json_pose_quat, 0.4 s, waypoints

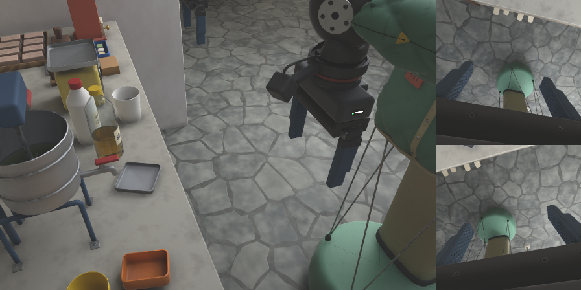R 667 -319 1212, 0 0 -100, 0 -100 0, 110. L 660 247 1248, 3 -1 -100, -3 -100 0, 100. Camera 925 572 1593, -26 -72 -64, -94 34 -1
{"right": {"position": [0.667, -0.319, 1.212], "rotation": [0.001, 1.000, -0.001, 0.000], "gripper": 0.110}, "left": {"position": [0.660, 0.247, 1.248], "rotation": [0.002, 1.000, -0.013, 0.014], "gripper": 0.100}}

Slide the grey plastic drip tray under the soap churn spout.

{"right": {"position": [0.668, -0.320, 1.211], "rotation": [0.001, 1.000, -0.001, 0.001]}, "left": {"position": [0.697, 0.178, 1.185], "rotation": [0.016, 0.997, -0.052, 0.061], "gripper": 0.088}}
